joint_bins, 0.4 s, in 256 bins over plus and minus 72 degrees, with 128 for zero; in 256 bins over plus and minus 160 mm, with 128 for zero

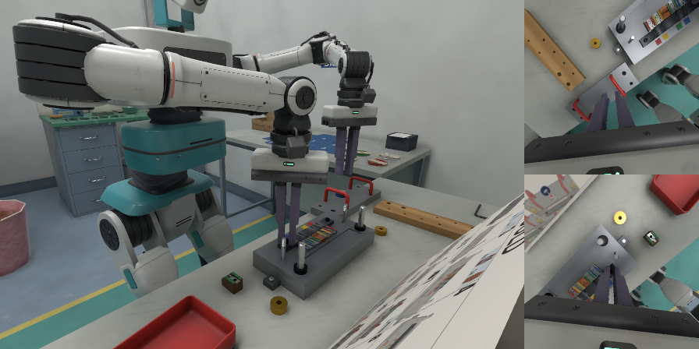R joints 90 29 -97 94 -91 83 -51, 473 -112 60, 0 1 -100, -90 -43 0, 9. L joints 110 37 -114 98 104 -77 16, 478 180 119, 0 0 -100, -64 -77 0, 18. Torso joints 315. Base. Camera 699 -528 344, -53 78 -32, 82 57 1

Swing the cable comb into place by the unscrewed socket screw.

129 128 129 129 129 129 130 0 128 128 128 128 128 128 128 35 128 128 128 128
